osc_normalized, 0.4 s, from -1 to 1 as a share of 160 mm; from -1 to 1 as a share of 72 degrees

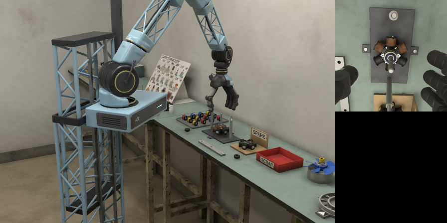R 330 558 161, 1 1 -100, 62 78 1, 93, tips 0 -59 176, 30 58 178, 0 57 178, -30 58 178. Base. Camera 969 -1486 793, -40 87 -30, 91 42 -1

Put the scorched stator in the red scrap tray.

[0.027, -0.023, -0.400, 0.000, 0.000, 0.000, -0.16, 0.000, -0.010, 0.001, 0.000, -0.001, -0.001, 0.000, -0.002, 0.000, 0.000, -0.008, -0.006, 0.000, 0.000, 0.000]
